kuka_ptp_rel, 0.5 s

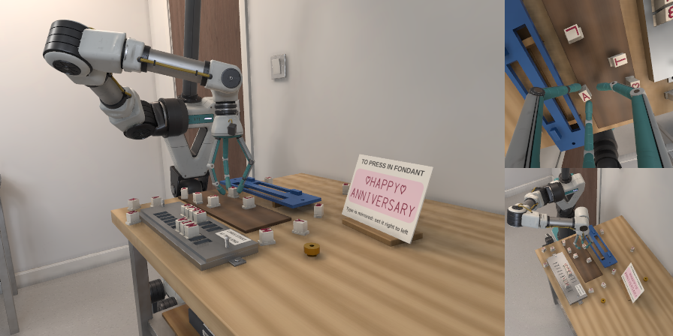R joints 142 35 -116 116 -66 75 30, 466 -61 34, 0 0 -100, -75 -66 0, 37, tips 0 -25 200, 21 12 200, -22 13 200. Torso joints 143. Camera 1302 -502 268, -84 52 -19, 53 85 -4

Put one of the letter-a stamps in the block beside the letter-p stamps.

PTP_REL {A1 0.74, A2 0.01, A3 0.03, A4 -0.33, A5 0.88, A6 0.43, A7 -0.51}
GRIP(17.3)
SET_thumb({thumb_x 0.0, thumb_y 3.7, thumb_z -0.2})
SET_index({index_x -3.1, index_y -1.5, index_z -0.3})
SET_middle({middle_x 3.3, middle_y -2.0, middle_z -0.1})
SET_torso({t1 0.9})
